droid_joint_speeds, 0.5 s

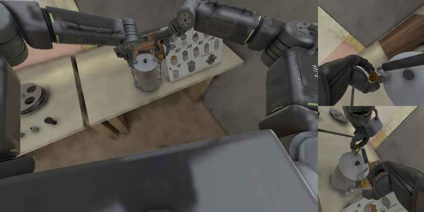R joints 88 41 -90 91 84 -53 8, 593 -110 238, -1 0 -100, 72 69 -1, 35, tips 13 15 105, 20 62 106, 5 63 105, -9 34 55, -18 33 50. L joints 106 13 -121 86 70 -72 108, 602 55 207, 0 0 -100, -88 -47 0, 31, tips 13 -17 105, 20 -61 105, 6 -61 105, -8 -34 51, -18 -33 46. Torso joints 767. Base. Camera 118 -11 617, 45 -8 -89, -17 -98 0

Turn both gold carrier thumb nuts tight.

[-0.01, -0.02, -0.02, -0.02, 0.00, 0.02, 0.00, 0.62, 0.000, 0.005, 0.001, 0.000, 0.000, -0.001, 0.000, -0.004, 0.001, 0.000, 0.000, 0.000, 0.000, 0.000, -0.003, -0.01, -0.01, 0.00, -0.02, 0.01, -0.01, 0.00, 0.61, 0.000, 0.000, 0.000, 0.000, 0.000, 0.000, -0.002, 0.000, 0.000, 0.000, 0.001, 0.007, 0.001, 0.001, 0.002, 0.000, 0.000, 0.000, 0.000]
